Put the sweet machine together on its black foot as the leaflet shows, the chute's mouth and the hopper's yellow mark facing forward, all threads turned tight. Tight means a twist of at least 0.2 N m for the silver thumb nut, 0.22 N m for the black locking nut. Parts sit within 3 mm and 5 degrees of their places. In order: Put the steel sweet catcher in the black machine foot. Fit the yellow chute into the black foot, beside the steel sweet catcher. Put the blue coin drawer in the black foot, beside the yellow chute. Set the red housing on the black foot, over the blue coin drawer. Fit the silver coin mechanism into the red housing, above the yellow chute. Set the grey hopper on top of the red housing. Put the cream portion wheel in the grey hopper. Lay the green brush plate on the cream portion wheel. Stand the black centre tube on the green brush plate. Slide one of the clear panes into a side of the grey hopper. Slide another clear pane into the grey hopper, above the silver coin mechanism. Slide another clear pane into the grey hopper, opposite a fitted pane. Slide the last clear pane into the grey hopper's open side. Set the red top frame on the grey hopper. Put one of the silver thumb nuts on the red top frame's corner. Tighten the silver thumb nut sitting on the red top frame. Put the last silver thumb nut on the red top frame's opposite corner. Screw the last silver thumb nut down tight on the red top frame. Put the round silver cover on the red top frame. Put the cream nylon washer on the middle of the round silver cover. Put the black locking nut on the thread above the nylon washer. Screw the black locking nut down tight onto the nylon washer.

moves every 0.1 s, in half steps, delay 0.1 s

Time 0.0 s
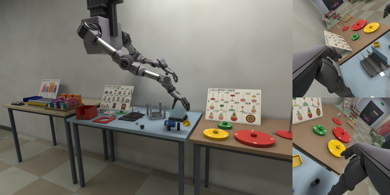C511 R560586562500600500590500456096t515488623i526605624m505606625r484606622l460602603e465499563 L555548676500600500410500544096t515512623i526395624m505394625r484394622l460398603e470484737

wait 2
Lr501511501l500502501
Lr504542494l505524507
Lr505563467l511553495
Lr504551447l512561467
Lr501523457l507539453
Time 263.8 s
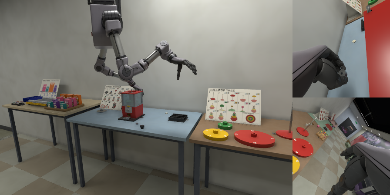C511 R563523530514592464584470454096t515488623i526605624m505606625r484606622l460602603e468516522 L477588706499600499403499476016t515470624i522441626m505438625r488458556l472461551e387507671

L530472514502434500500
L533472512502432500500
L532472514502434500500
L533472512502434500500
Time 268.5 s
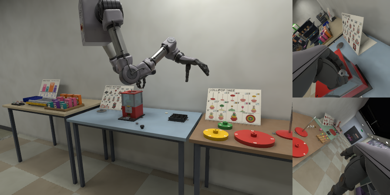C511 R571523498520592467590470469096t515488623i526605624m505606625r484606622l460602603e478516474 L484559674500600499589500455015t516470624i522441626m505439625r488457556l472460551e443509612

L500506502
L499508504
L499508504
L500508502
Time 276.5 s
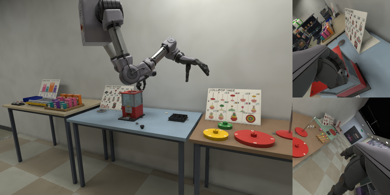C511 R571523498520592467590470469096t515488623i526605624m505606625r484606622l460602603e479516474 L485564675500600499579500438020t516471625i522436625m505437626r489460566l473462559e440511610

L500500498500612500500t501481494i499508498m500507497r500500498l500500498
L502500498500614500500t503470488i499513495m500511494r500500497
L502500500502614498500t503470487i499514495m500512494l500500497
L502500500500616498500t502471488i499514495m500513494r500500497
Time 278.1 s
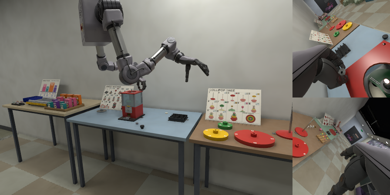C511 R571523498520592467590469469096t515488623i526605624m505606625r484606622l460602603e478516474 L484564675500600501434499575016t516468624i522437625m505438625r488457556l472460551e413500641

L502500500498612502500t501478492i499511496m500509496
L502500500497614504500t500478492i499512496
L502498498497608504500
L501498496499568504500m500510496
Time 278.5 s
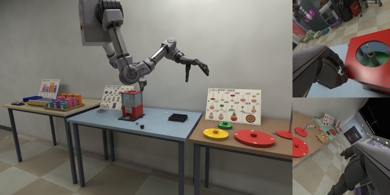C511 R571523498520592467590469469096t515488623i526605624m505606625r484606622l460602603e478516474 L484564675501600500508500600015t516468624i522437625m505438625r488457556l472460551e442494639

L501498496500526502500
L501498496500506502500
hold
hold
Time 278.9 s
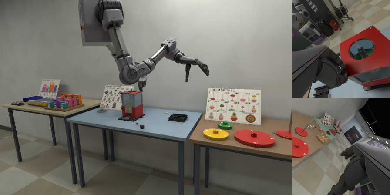C511 R571523498520592467590470469096t515488623i526605624m505606625r484606622l460602603e478516474 L484564675500600500520500598015t515468624i522437625m505438625r488457556l472460551e446493638

L500500498500498500500t501484494i499508497m500507497
L500500500500492500500t500494498i500503499m500503499
L500500500500480500500t500501500i500499500m500499500
L500500500500462500500
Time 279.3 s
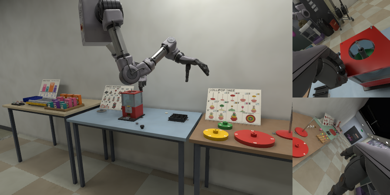C511 R571523498520592467590470469096t515488623i526605624m505606625r484606622l460602603e478516474 L484564674500600500513500599018t515470624i522436625m505437625r488457556l472460551e444494639

L502500500500430500500i500499500m500499500
L500500500500402500500t501500500m500499500
L498500500500390500500t500502500i500497500m500497500
L500500498498386498500t500506500i501494500m500494500r500501503l500501502
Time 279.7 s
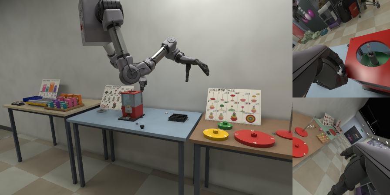C511 R571523498520592467590470469096t515488623i526605624m505606625r484606622l460602603e479516474 L484564675499600501461499592021t515471624i522435625m505435625r488457556l472460551e422499641

L502500498499388496500t500506500i501493500m500494500r500501505l500501504
L500500498501386496500t500504500i500497500m500497500r500501505l500501504
L500500498501388496500r500501505l500501505
L502498498501386496500i500502500r500501505l500501504
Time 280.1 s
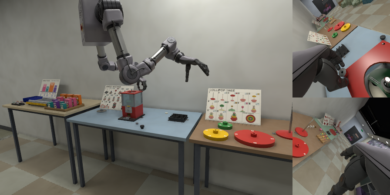C511 R571523498520592467590470469096t515488623i526605624m505606625r484606622l460602603e479516474 L484565674498600500406498534032t515476624i523428625m505430625r488458560l473461555e398501636

L502498500503388496500r500502504l500501504
L502500500502386498500r500501503
L502500500502386498500
L504498501504388499500
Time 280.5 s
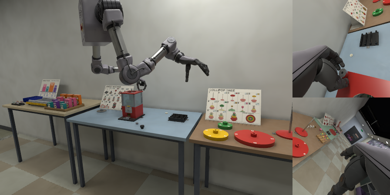C511 R571523498520592467590470469096t515488623i526605624m505606625r484606622l460602603e478516474 L484564674499600498411498454031t515477624i523430625m505430625r489460565l473462559e395510620

L502500500504388501500
L502500502502386500500
L502500502502386502500
L502500502502386502500
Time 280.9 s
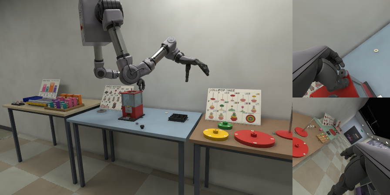C511 R571523498520592467590469469096t515488623i526605624m505606625r484606622l460602603e478516474 L484564675501600498484498401031t515477624i523430625m505430625r489459566l473462559e411517606

L502500500504388503500
L500498500501386504500
L500498500499388504500
L500498502502386502500
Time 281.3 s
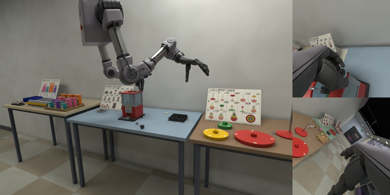C511 R571523498520592467590469469096t515488623i526605624m505606625r484606622l460602603e478516474 L484564675501600499561499421031t515477624i523430625m505430625r489459566l473462559e433514607

L500500500502386502500
L498498500499394504500
L498496502497434504500
L498496500500472502500
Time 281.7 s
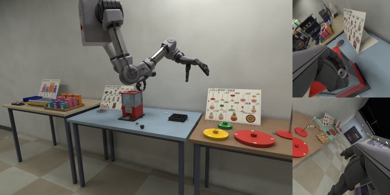C511 R571523498520592467590469469096t515488623i526605624m505606625r484606622l460602603e478516474 L484565675501600500597499475031t515477624i523430625m505430625r489459566l473462559e448506616

L498500498
hold
Lt500499500i500501500m500501500
L500500500500502502500t500495500i500504500m500505500
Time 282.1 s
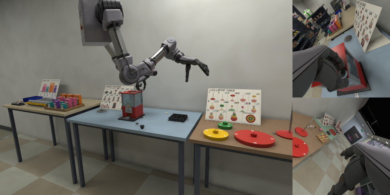C511 R571523498520592467590470469096t515488623i526605624m505606625r484606622l460602603e478516474 L484564675500600500598500481031t515477624i523430625m505430625r489459566l473462559e449505616

L500500500500506500500t500492500i499508500
L500500500498516500500t500496500i500504500m500505500
L500500500498532500500t500496500i500504500m500505500
L500500500500564500500t500501500i500503500m500505500
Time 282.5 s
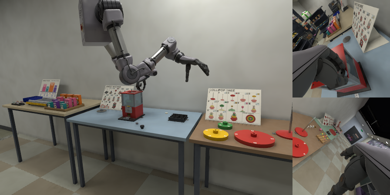C511 R571523498520592467590470469096t515488623i526605624m505606625r484606622l460602603e478516474 L484564675500600499596500472020t515471624i522436625m505435625r489459566l473462559e447507615

L500502500500596500500t501489497i500505499m500504498r500500499l500500499
L500502498500610500500t502478492i499510496m500509495r500500497l500500497
L500500498500614500500t503470488i499512495m500511494
L500500500502614498500t502472489r500500497
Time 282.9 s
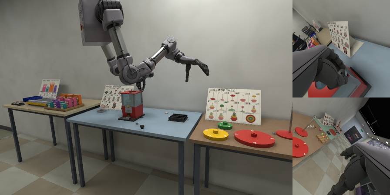C511 R571523498520592467590470469096t515488623i526605624m505606625r484606622l460602603e479516474 L485564675499600499548499412015t516469624i522439624m505438624r489459563l473462557e430515606

L498500500502614498500t502471488i499514495m500513494r500500497l500500498
L498500500500614498500l500500498
L498500500500614498500t502473489i499513496r500500497l500500498
L500500500500614498500t501474490i499512496m500512495l500499498
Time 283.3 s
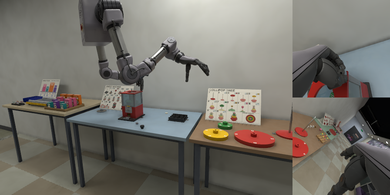C511 R571523498520592467590470469096t515488623i526605624m505606625r484606622l460602603e479516474 L485565674499600500467499406014t516468624i522439624m505438624r489459560l473462555e408516607

L500500500500612500500t501476490i499511496m500511495r500499497l500499498
L500500502498612500500t501477492i499510497m500510496r500499497l500499498
L500500502498614498500t502478492i499509497m500509496l500499498
L500500502498614498500t502479493i499508498m500509497r500499498
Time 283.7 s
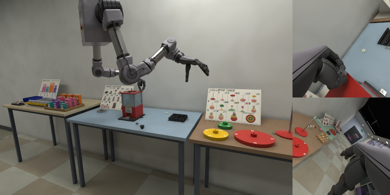C511 R571523498520592467590470469096t515488623i526605624m505606625r484606622l460602603e479516474 L484565674498600501408499461015t515469624i522440625m505438624r488458557l472461552e394508623

L500500502496612499500t502480493i499507497m500508497l500499499
L499500504496612499500t501480493
L501500504496612497500t500481493m500507497r500499500
L502500502496612497500t500480493
